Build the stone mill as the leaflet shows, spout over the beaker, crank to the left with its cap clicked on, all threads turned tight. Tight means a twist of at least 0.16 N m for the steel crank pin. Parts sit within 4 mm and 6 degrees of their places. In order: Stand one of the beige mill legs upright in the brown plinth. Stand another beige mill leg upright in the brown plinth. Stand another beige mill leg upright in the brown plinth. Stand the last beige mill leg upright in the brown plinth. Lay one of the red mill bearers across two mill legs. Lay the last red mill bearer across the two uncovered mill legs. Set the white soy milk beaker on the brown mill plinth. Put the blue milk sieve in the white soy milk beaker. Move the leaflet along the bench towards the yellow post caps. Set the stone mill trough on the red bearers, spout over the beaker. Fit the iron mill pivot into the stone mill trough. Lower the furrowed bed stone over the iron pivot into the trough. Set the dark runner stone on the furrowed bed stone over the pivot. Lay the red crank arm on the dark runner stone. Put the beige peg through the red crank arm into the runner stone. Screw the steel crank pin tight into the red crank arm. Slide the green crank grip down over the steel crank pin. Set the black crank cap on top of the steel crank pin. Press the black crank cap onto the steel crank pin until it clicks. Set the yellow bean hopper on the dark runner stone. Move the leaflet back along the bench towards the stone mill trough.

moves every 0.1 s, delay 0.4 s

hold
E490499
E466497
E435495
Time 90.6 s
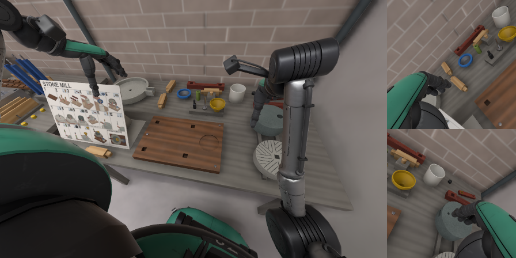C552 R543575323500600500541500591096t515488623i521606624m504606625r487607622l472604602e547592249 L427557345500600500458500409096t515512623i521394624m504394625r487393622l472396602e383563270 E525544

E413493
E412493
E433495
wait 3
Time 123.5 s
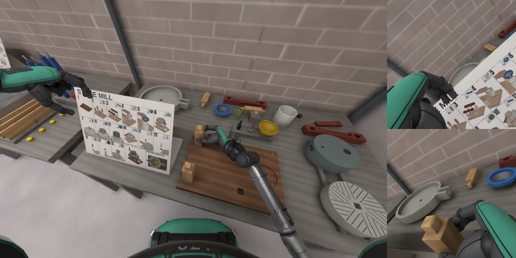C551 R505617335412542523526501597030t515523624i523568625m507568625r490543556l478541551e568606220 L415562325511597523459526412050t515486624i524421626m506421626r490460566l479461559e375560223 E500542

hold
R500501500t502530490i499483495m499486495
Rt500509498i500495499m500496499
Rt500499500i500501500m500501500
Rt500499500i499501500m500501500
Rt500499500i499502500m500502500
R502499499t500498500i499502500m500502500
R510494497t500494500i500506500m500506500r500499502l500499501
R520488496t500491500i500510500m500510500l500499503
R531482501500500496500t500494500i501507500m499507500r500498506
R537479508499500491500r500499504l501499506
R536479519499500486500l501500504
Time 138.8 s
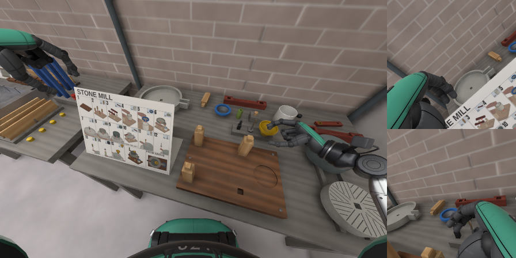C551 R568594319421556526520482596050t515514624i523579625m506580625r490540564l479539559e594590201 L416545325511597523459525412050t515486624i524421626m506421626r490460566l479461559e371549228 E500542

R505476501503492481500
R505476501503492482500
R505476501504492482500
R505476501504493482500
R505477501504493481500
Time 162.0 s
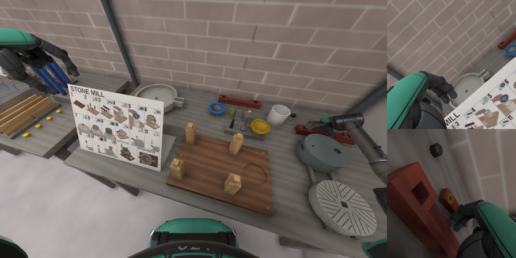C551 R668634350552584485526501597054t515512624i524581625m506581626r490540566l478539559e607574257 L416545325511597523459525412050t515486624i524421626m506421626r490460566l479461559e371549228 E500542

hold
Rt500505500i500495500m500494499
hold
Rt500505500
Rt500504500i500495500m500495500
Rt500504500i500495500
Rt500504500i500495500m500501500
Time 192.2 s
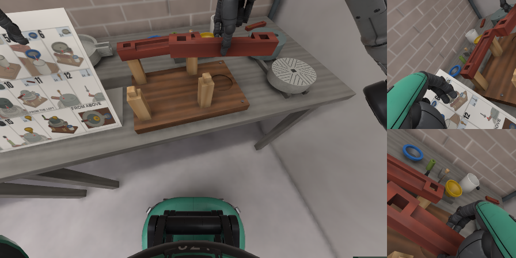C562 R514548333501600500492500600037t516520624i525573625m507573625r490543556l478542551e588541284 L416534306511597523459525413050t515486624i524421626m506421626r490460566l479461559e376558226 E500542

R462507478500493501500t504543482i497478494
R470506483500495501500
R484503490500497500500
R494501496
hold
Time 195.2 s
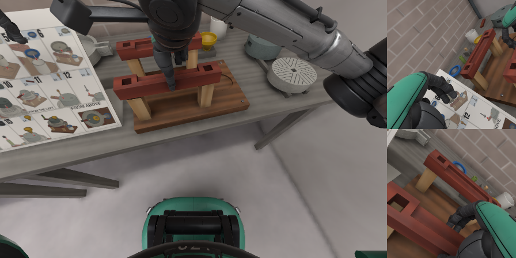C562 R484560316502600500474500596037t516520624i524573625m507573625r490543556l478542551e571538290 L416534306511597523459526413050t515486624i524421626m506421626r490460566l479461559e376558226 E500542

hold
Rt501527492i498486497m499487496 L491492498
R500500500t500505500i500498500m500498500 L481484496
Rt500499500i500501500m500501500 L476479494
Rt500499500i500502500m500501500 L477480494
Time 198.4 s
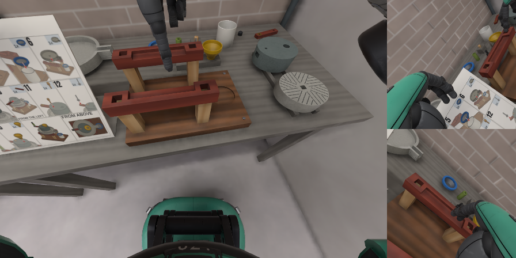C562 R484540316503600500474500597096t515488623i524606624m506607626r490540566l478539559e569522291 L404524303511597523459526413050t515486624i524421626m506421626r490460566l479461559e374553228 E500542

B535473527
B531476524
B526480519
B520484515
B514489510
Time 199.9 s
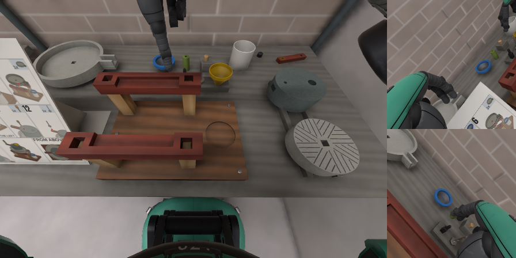C562 R484540316503600500474500597096t515488623i524606624m506607626r490540566l478539559e569522291 L404524303511597523459526413050t515486624i524421626m506421626r490460566l479461559e374552228 E500542

R514505514500499500500
R527510528500498500500
R538514538500497501500
R540515540500496501500
R541516541500495500500
R540516541500495500500e528511487
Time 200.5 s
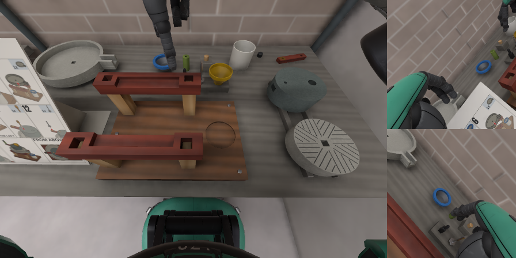C562 R485540317503600500473500596096t515488623i524606624m506607626r490540566l478539559e571523291 L404524303511597523459526413050t515486624i524421626m506421626r490460566l479461559e374552228 E500542

R540516541500496500500
R540516541501496500500
R540517540501496500500
R540517541501496500500
R540516541500496500500
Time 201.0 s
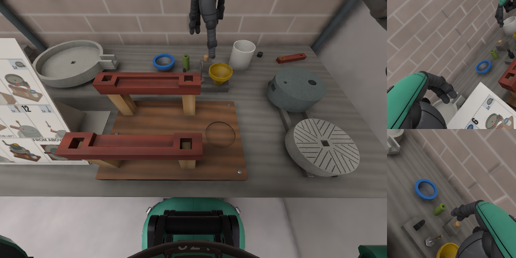C562 R505548337502600499466501594096t515488623i524606624m506607626r490540566l478539559e587530285 L404524303511597523459526413050t515486624i524421626m506421626r490460566l479461559e374552227 E500542

R540515541500495500500
R540516540501495500500
R540516540501496500500e496501502
R538516539501496500500e492499505
R536514537501496500500
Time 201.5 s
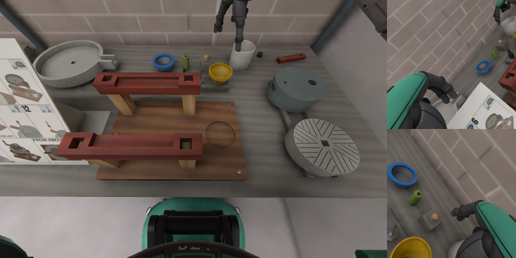C562 R525557358502600499459502591096t515488623i524606624m506607626r490540566l478539559e593535281 L404524303511597523459526413050t515486624i524421626m506421626r490460566l479461559e374552227 E500542

R530513532501497500500
R523508525501498500500
R513504514
R505501505500499500500
hold
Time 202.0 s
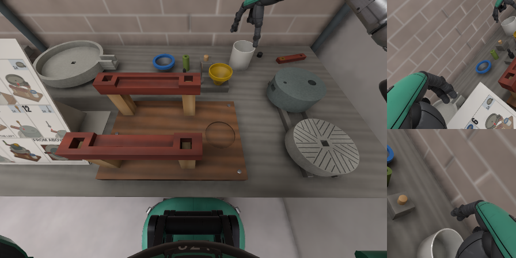C562 R546566379502600499451502587096t515488623i524606624m506607626r490540566l478539559e590536283 L404524303511597523459526413050t515486624i524421626m506421626r490460566l479461559e374553227 E500542

R499499499
hold
hold
hold
hold
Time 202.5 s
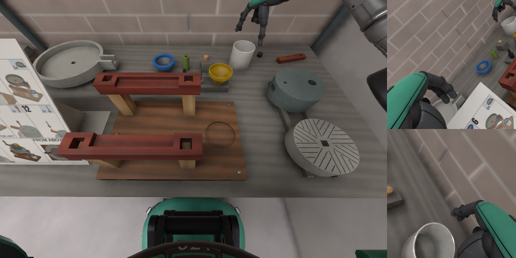C562 R551567385501600499449502586096t515488623i524606624m506607626r490540566l478539559e585535286 L404524303511597523459526413050t515486624i524421626m506421626r490460566l479461559e374552227 E500542

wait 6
R499510499
R498520498500500499500
R499527498
R500525499
R501521500
R501516500
R500508500
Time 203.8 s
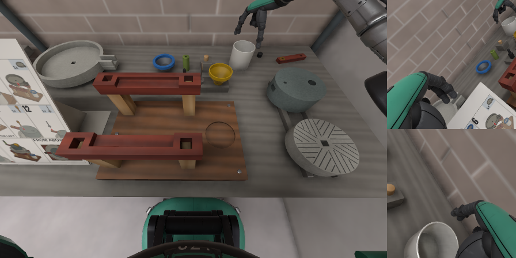C562 R550571384502600499450502586096t515488623i524606624m506607626r490540566l478539559e586537285 L404524303511597523459526413050t515486624i524421626m506421626r490460566l479461559e374553228 E500542

hold
hold
hold
hold
hold
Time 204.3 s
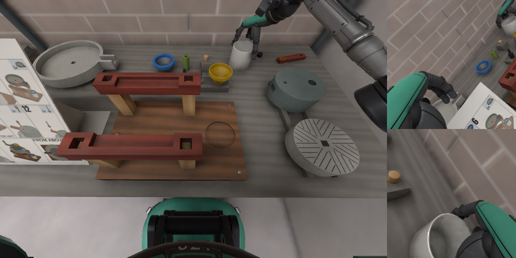C562 R550581384502600499449502586096t515488623i524606624m506607626r490540566l478539559e586542284 L404524303511597523459526413050t515486624i524421626m506421626r490460566l479461559e374552227 E500542

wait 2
Rt500511502i500495501m500495500
hold
Ri500495501
Rt500506500i500494500m500496500
Rt499500500m500496500
Ri500501500m500496500
Rm500496500
Rm500496500
Rm500495500
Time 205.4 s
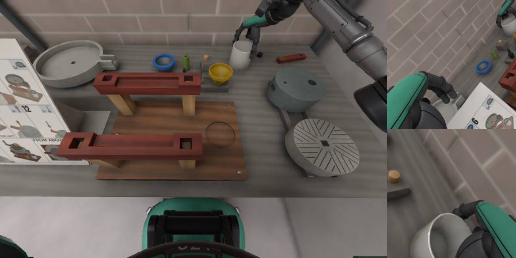C562 R550581384502600499449502586086t515498624i524598625m506600626r490540566l478539559e586542284 L404524303511597523459526413050t515486624i524421626m506421626r490460566l479461559e374552227 E500542

Rt501503501i500498501m500499500
Rt501511501i500494501m500496500r500500498l501501498
Rt501518501i500491502m500493500r500500497
R500495499500499500500t501519501m500492500l501501497
R500486498500498500500i499492501m500490500r500500497
R498474494501494500500r500500497l500500498
R496465487500489500500l500500498
R494460480500484501500t500517500r500500497l500500498e509485497
R491460474500482501500
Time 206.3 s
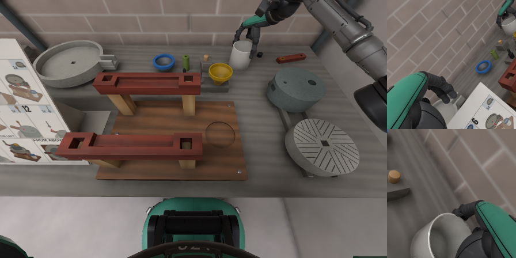C562 R550581384502600499449502586082t515500625i524599626m506596625r490540563l479540557e586541284 L404524303511597523459526413050t515486624i524421626m506421626r490460566l479461559e374552227 E500542

R489462468500481500500i500494501r500501497l500501498
R487467463499480500500
R487470460499480500500
R486475457499480500500t499517501r500501498l500501498
R485479455499480500500
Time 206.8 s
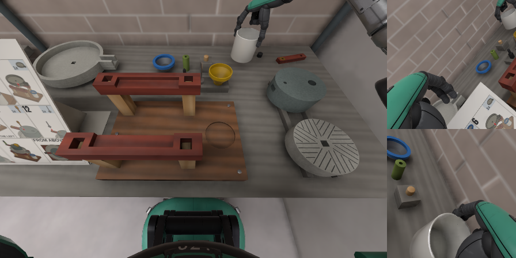C562 R548565377502600500433501574081t515500625i523597626m506595626r490540560l479540554e590536283 L404524303511597523459526413050t515486624i524421626m506421626r490460566l479461559e374553227 E500542

R484484454499480501500e514500490
R483487453499480501500
R484491452499481500500t501517501r499501499
R484495451499480500500
R483499451499480501500
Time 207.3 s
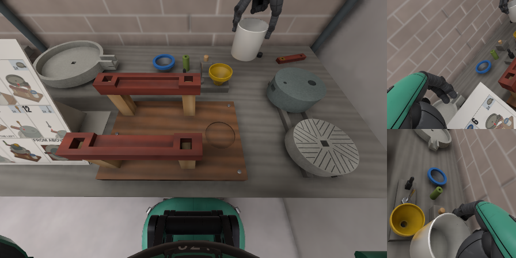C562 R542552359502600500414502550081t515500624i524597626m506595626r490542557l478541552e596535279 L404524303511597523459526413050t515486624i524421626m506421626r490460566l479461559e374553227 E500542

R483502451499480501500
R484506452499481500500e508506492
R484510452499480500500e507506492
R484514453499480500500
R484518455499480500500
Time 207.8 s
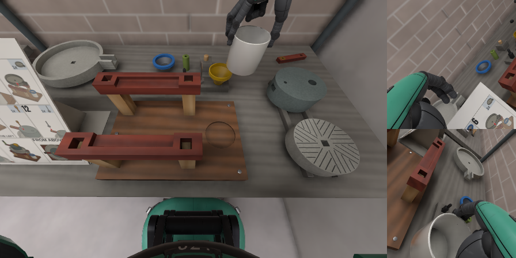C562 R533547333502600500401502515081t514500625i524597626m506595626r490542556l478542551e602537274 L404524303511597523459526413050t515486624i524421626m506421626r490460566l479461559e374552227 E500542

R485523457499481500500
R486526461499481501500
R488529466499482501500
R490529472499484500500
R493527479499486500500
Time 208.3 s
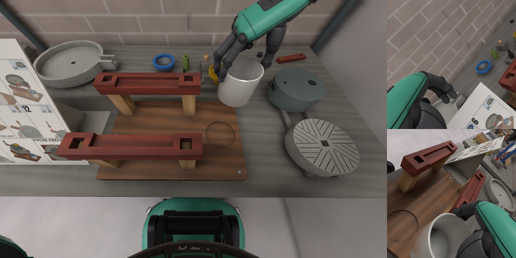C562 R525553310502600501402502481081t515500625i524597626m506595626r489543556l478542551e605541270 L404524303511597523459526413050t515486624i524421626m506421626r490460566l479461559e374553228 E500542

R496520486499490500500e500506498
R498509493
R499501498500499500500
hold
hold
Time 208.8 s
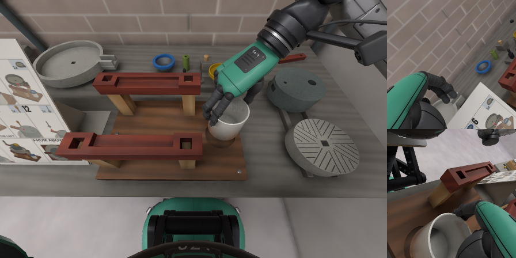C562 R520566295501600500411501455081t515500625i524597626m506595626r489543556l478542551e605548268 L404524303511597523459526413050t515486624i524421626m506421626r490460566l479461559e374553227 E500542

hold
R500501500501500500500
R500504500
R500506500501500500500
R500505500501500500500
R500505500
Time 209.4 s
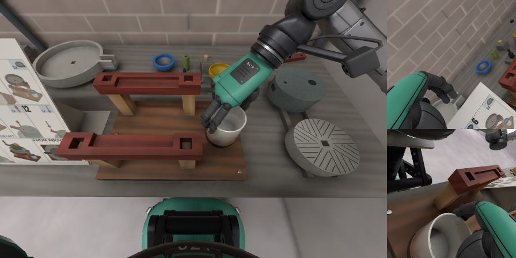C562 R519570292501600499414501449081t515500625i524597626m506595626r489543556l478542551e605549268 L404524303511597523459526413050t515486624i524421626m506421626r490460566l479461559e374552227 E500542

R500505499501500499500
R500506499
R500505499
R500504500
R500502500
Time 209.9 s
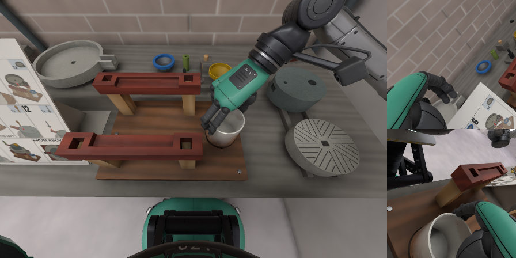C562 R519573292501600501414502449081t515500625i524597626m506595626r489543556l478542551e606550267 L404524303511597523459526413050t515486624i524421626m506421626r490460566l479461559e374552227 E500542

hold
R500499500
hold
hold
hold
hold
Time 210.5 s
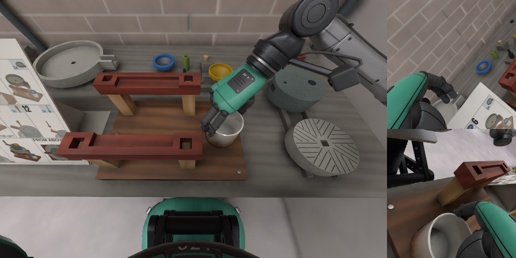C562 R519575292501600502414502449081t515500625i524597626m506595625r489543556l478542551e606550267 L404524303511597523459526413050t515486624i524421626m506421626r490460566l479461559e374553228 E500542

hold
Rt500512501i499496501m500494500
Rt500503500i500499500m500498500
Rt500499500i500501500m500501500
Rt500499500i500501500m500501500
Rt500499500i500502500m500502500
R500497500t500499500i500502500m500503500
R500488500t500494499i500506499m500507500r500499502l500499501
R500476499t501490498m500509500r500499504l501498503
R500461499t501492499i500504499r500498507l501497504
R500451499l501499505
R500447500i500501500r500500504
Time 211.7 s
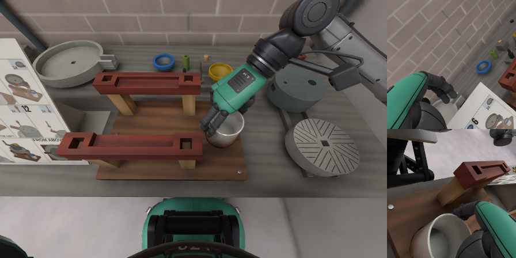C562 R519574292502600502414502449087t514497624i524600626m506598626r489543556l478542551e606550267 L404524303511597523459526413050t515486624i524421626m506421626r490460566l479461559e374552227 E500542

R500448500r500501503l501499503e490477515
R500455500r500500502l500500502
R500465499r500500502l500500502
R500481499
R500492500r500500501
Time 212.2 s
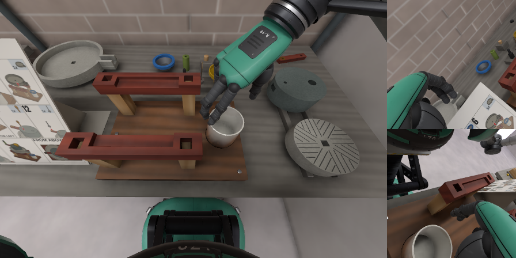C562 R519558292502600502414503449096t515487623i524605625m506606626r490540562l478539556e603544272 L404524303511597523459526413050t515486624i524421626m506421626r490460566l479461559e374552227 E500542

hold
hold
hold
B500504500
B501515500
